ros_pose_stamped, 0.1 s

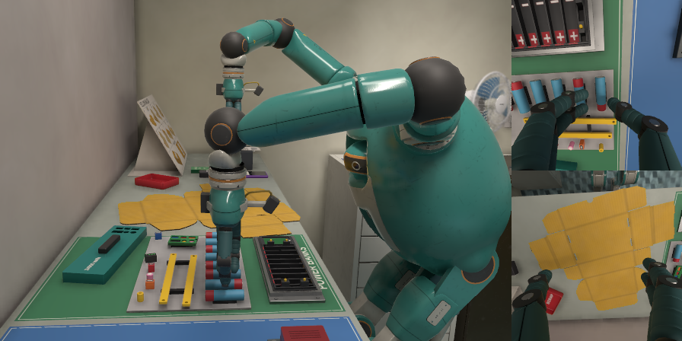R 465 -130 210, 0 0 -100, 0 100 0, 126, tips 0 -75 146, 12 74 147, -12 74 147. L 504 439 58, -1 -5 -100, 12 99 -5, 27, tips 0 24 146, 12 -20 147, -12 -20 147. Base. Camera 538 1155 386, -11 -97 -22, -99 10 3
right_pose: {position: {x: 0.4653, y: -0.1298, z: 0.2105}, orientation: {x: 0.000, y: 1.000, z: 0.000, w: 0.001}}
right_gripper: {position: 0.1261}
right_thumb: {thumb_x: 0.0000, thumb_y: -0.0749, thumb_z: 0.1456}
right_index: {index_x: 0.0115, index_y: 0.0736, index_z: 0.1467}
right_middle: {middle_x: -0.0115, middle_y: 0.0736, middle_z: 0.1467}
left_pose: {position: {x: 0.5036, y: 0.4391, z: 0.0578}, orientation: {x: -0.059, y: -0.998, z: 0.025, w: 0.002}}
left_gripper: {position: 0.0269}
left_thumb: {thumb_x: 0.0000, thumb_y: 0.0242, thumb_z: 0.1460}
left_index: {index_x: 0.0115, index_y: -0.0197, index_z: 0.1469}
left_middle: {middle_x: -0.0115, middle_y: -0.0197, middle_z: 0.1469}
base: {forward: 0.0000, left: 0.0000, turn_left: 0.000}

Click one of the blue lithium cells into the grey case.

right_pose: {position: {x: 0.4653, y: -0.1300, z: 0.2105}, orientation: {x: 0.000, y: 1.000, z: 0.000, w: 0.000}}
left_pose: {position: {x: 0.5035, y: 0.4455, z: 0.0488}, orientation: {x: -0.003, y: -1.000, z: 0.025, w: 0.000}}
left_gripper: {position: 0.0125}
left_thumb: {thumb_x: 0.0000, thumb_y: 0.0192, thumb_z: 0.1450}
left_index: {index_x: 0.0115, index_y: -0.0167, index_z: 0.1459}
left_middle: {middle_x: -0.0115, middle_y: -0.0167, middle_z: 0.1459}
base: {forward: 0.0001, left: 0.0002, turn_left: 0.000}
